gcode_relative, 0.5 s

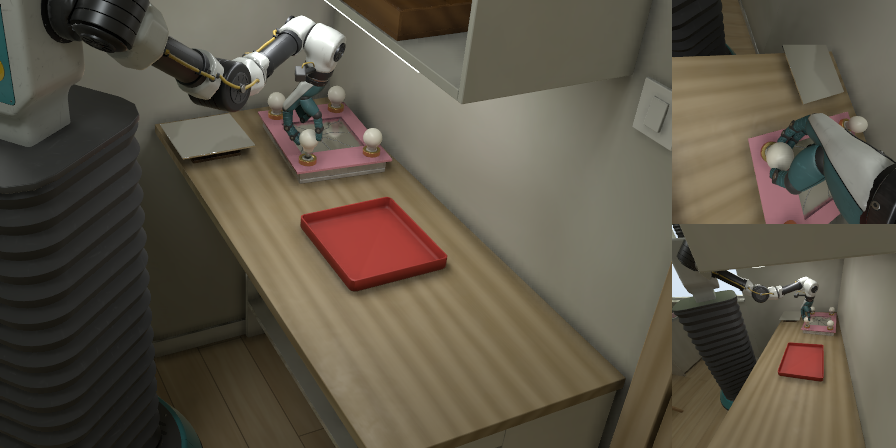R 553 -287 106, -2 -38 -93, 4 93 -38, 35, tips 15 22 124, 24 73 125, 6 72 125, -10 43 56, -22 42 51. Base. Camera -1044 -1008 1033, 77 31 -55, 41 -91 6

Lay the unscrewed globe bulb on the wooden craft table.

G91 G1 X-34.8 Y13.6 Z4.7 A1.5 B9.3 C-28.6 S20.3
